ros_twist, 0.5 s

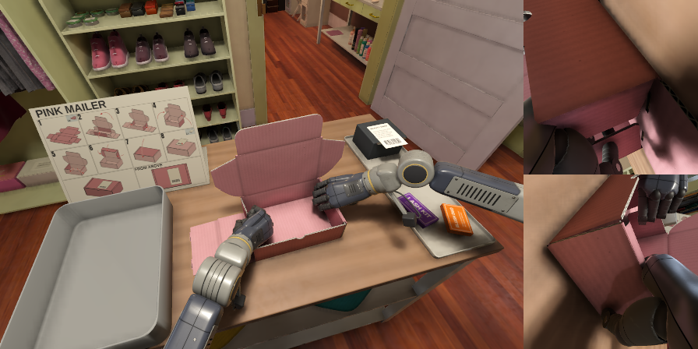R 522 -46 23, 46 12 -88, -12 99 7, 4, tips 15 50 121, 21 68 124, 4 69 123, -13 70 120, -28 75 109. L 512 181 37, 87 19 -46, -18 98 7, 0, tips 15 -36 106, 20 -50 108, 6 -46 62, -10 -43 56, -22 -42 51. Base. Camera 154 184 584, 68 -8 -73, -17 -98 -5

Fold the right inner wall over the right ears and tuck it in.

right_twist: {linear: {x: 0.000, y: -0.003, z: -0.001}, angular: {x: 0.00, y: 0.00, z: 0.00}}
right_gripper: {position: 0.000}
right_thumb: {thumb_x: -0.001, thumb_y: 0.006, thumb_z: 0.000}
right_index: {index_x: 0.001, index_y: -0.002, index_z: 0.000}
right_middle: {middle_x: 0.001, middle_y: -0.006, middle_z: 0.000}
right_ring: {ring_x: 0.000, ring_y: -0.008, ring_z: 0.001}
right_little: {little_x: 0.002, little_y: -0.012, little_z: 0.000}
left_twist: {linear: {x: 0.000, y: 0.000, z: 0.000}, angular: {x: 0.00, y: 0.00, z: 0.00}}
left_gripper: {position: 0.000}
left_thumb: {thumb_x: 0.000, thumb_y: 0.000, thumb_z: 0.000}
left_index: {index_x: 0.000, index_y: 0.000, index_z: 0.000}
left_middle: {middle_x: 0.000, middle_y: 0.000, middle_z: 0.000}
left_ring: {ring_x: 0.000, ring_y: 0.000, ring_z: 0.000}
left_little: {little_x: 0.000, little_y: 0.000, little_z: 0.000}
cmd_vel: {linear: {x: 0.000, y: 0.000}, angular: {z: 0.000}}
